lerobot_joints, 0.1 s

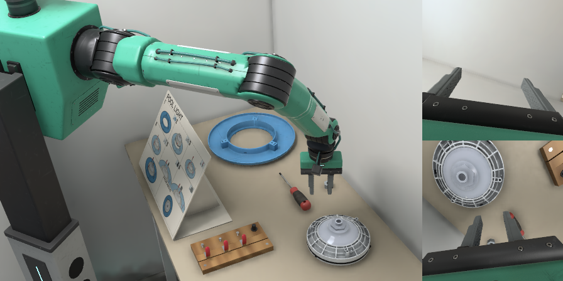R joints 47 96 -95 94 91 -42 -25, 303 -684 138, 0 0 -100, -38 92 0, 39. L joints -13 6 -31 129 69 -23 28, 414 -59 407, 57 -78 27, 14 -23 -96, 110. Torso joints 897. Base. Camera -864 -1083 1202, 69 44 -58, 47 -88 -10
{"right_j1.pos": 46.8, "right_j2.pos": 96.1, "right_j3.pos": -94.6, "right_j4.pos": 94.3, "right_j5.pos": 91.4, "right_j6.pos": -42.0, "right_j7.pos": -25.1, "right_grip.pos": 35, "left_j1.pos": -13.0, "left_j2.pos": 6.0, "left_j3.pos": -31.0, "left_j4.pos": 129.1, "left_j5.pos": 69.0, "left_j6.pos": -23.4, "left_j7.pos": 28.3, "left_grip.pos": 100, "t1.pos": 897.3, "forward.pos": 0.0, "left.pos": 0.0, "turn_left.pos": 0.0}

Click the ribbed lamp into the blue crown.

{"right_j1.pos": 45.5, "right_j2.pos": 97.3, "right_j3.pos": -96.1, "right_j4.pos": 90.4, "right_j5.pos": 97.5, "right_j6.pos": -39.7, "right_j7.pos": -23.4, "right_grip.pos": 60, "left_j1.pos": -13.0, "left_j2.pos": 5.9, "left_j3.pos": -31.1, "left_j4.pos": 129.1, "left_j5.pos": 69.0, "left_j6.pos": -23.4, "left_j7.pos": 28.4, "left_grip.pos": 100, "t1.pos": 897.3, "forward.pos": 0.1, "left.pos": 0.0, "turn_left.pos": 0.0}
